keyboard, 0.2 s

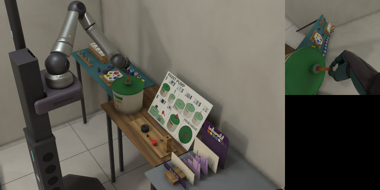R -96 1177 1907, 45 85 26, -31 -12 94, 0, tips 15 37 124, 17 55 126, 6 45 63, -11 43 56, -22 41 51. Base. Camera 1439, 0 58 82, 100 0 0

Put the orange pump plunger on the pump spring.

> a1 f4 w2
